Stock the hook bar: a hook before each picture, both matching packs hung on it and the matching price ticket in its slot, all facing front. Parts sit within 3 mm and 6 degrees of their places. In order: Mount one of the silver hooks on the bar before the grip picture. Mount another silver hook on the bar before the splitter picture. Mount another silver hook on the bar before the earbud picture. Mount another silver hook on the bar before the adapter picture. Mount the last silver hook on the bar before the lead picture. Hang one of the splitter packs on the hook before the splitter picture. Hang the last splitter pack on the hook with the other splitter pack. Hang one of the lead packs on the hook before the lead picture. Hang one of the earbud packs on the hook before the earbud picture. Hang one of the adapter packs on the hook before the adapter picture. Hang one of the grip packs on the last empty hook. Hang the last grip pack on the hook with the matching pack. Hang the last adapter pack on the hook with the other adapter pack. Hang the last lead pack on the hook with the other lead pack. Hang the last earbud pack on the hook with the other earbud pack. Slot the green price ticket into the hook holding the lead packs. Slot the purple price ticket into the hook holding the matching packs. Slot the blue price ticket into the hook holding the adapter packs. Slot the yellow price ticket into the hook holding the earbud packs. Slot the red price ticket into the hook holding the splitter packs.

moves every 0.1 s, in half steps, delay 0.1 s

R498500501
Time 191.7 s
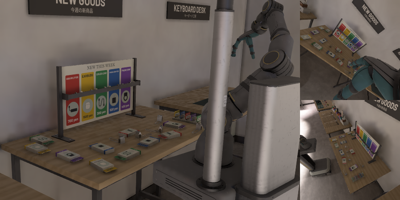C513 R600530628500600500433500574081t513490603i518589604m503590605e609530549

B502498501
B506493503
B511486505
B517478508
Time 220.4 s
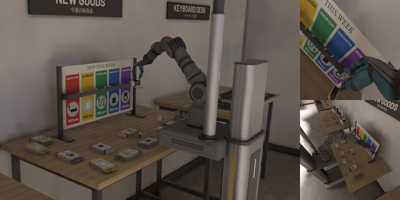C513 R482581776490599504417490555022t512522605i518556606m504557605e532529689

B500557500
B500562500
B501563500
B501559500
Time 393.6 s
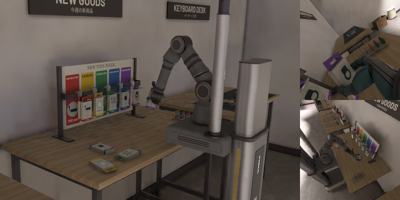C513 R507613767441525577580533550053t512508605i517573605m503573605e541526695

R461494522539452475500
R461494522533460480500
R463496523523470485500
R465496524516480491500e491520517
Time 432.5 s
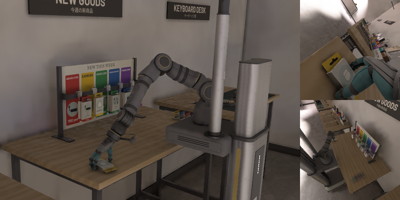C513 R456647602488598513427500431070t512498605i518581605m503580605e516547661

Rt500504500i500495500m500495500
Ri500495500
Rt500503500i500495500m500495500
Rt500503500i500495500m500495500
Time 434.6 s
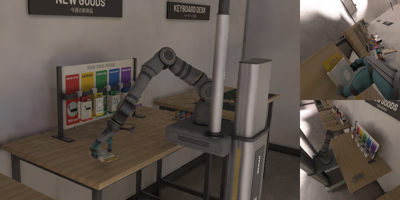C513 R456636602488598513427500431053t512505605i518570605m503570605e520540662

R504470512510496503500
R508462527523488507500
R510466543538480511500
R511476557551474511500
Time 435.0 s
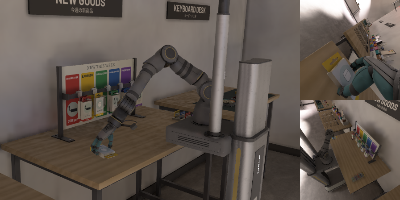C513 R457632604486597517429502430053t512505605i518570605m503570605e521537663

R510486566560470510500
R510492570564466509500
R512494572565464506500
R511492574565464503500
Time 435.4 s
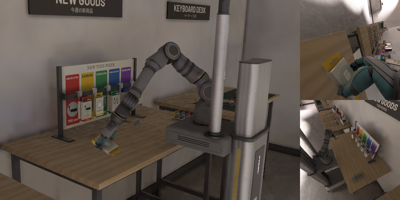C513 R458629615475586544441522422053t512505605i518570605m503570605e524534663

R514492578567464499500
R513490580568464496500
R515488582567464492500
R513484583564464489500
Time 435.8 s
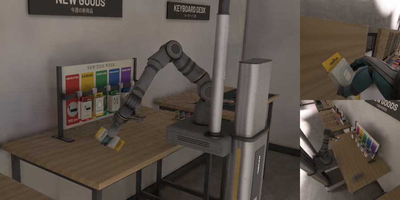C513 R460627630460561569460556427053t512505605i518570605m503570605e526532663

R513484586565466486500
R511482587563466484500
R511484587564466482500
R510482586563466477500
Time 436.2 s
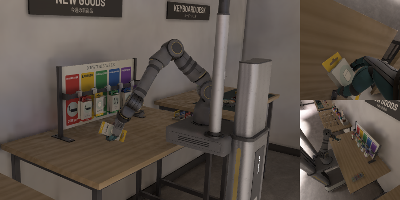C513 R462624645449537578479582447053t512505605i518570605m503570605e528530663

R509482584563468474500
R506480584562468473500
R505482582561470471500
R503482583561470468500
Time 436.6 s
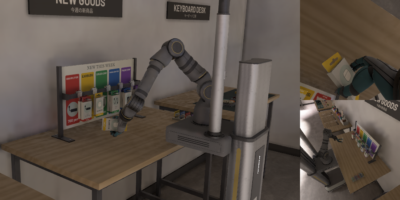C513 R463620659438517576500598479053t512505605i518570605m503570605e529529664

R502484582560472467500e493506510
R499484578559474462500
R497484575558476461500
R496484574559478458500
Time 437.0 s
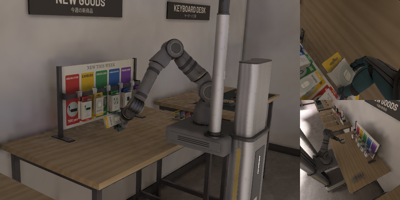C513 R462617670429506570518598511053t512505605i518570605m503570605e528530665

R493484570559478458500
R492486569557480456500
R490486566556482455500
R487488562555484453500
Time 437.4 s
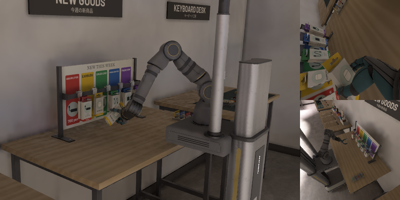C513 R461615683420502560539578549053t512505605i518570605m503570605e526532666

R486488558555486450500
R484488555554490449500
R483488553554492449500
R478490554550494450500
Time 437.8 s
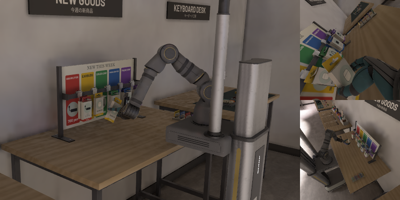C513 R458613693417508555553544573053t512505605i518570605m503570605e523535666

R476492554545496453500
R472494552538498461500
R469494549530500470500
R467496543520500480500
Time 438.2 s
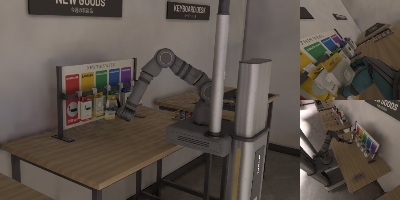C513 R454612702419516556558509581053t512505605i518570605m503570605e520540666

R468498534512500489500
R479498521
R488498511502500499500
R498498504
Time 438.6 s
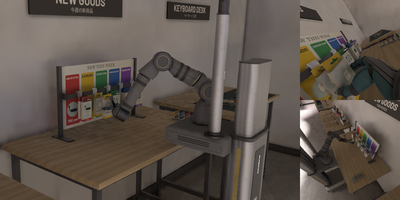C513 R449612707420517558558499581053t512505605i518570605m503570605e517543667

hold
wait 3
R496500505
R493500510
R490500513
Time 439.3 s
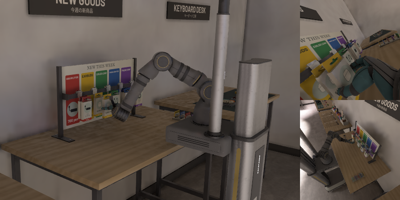C513 R449612707420517558558499581053t512505605i518570605m503570605e517544667

R490500513
R488500511e497506512
R487500512
R484502515
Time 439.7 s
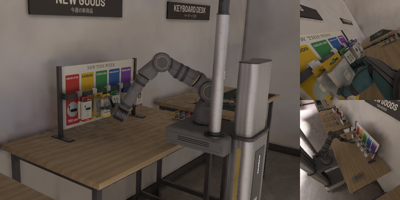C513 R447612709420517558558499581053t512505605i518570605m503570605e516545668

R479502516
R478502517
R478500517
R481498517
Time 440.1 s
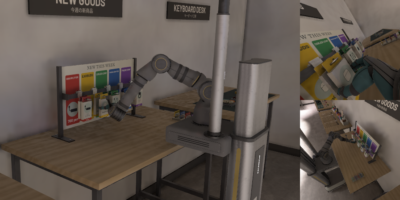C513 R443612711420517558559500581053t512505605i518570605m503570605e515547669

R484498515
R490500510
R496502505
hold
